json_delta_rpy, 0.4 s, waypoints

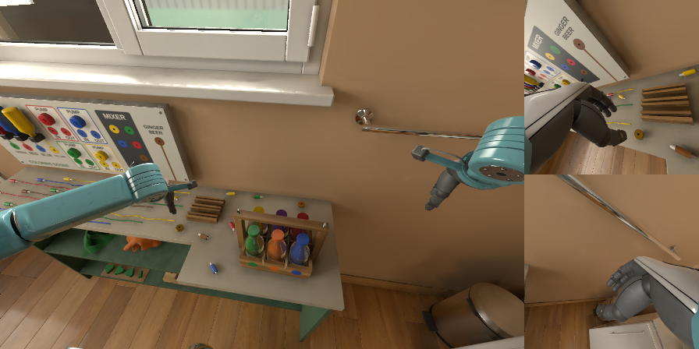R 467 -336 292, 0 0 -100, 77 -64 0, 40, tips 15 20 124, 21 74 126, 4 74 125. L 468 346 147, 0 0 -100, -77 -64 0, 40, tips 15 -19 125, 21 -75 126, 4 -75 125. Base. Camera 127 12 641, 72 10 -69, 14 -99 0

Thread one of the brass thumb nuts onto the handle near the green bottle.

{"right": {"position": {"x": 0.1, "y": -0.1, "z": -0.2}, "grip": 0.42, "thumb": {"thumb_x": 0.1, "thumb_y": -0.5, "thumb_z": 0.0}, "index": {"index_x": 0.0, "index_y": 0.5, "index_z": 0.0}, "middle": {"middle_x": 0.0, "middle_y": 0.4, "middle_z": 0.0}}, "left": {"position": {"x": -0.3, "y": 10.3, "z": -131.7}, "rotation": {"roll": 0.0, "pitch": -0.1, "yaw": 1.0}, "thumb": {"thumb_x": 0.1, "thumb_y": 0.3, "thumb_z": 0.0}, "index": {"index_x": 0.0, "index_y": -0.1, "index_z": 0.0}, "middle": {"middle_x": 0.0, "middle_y": -0.1, "middle_z": 0.0}}}
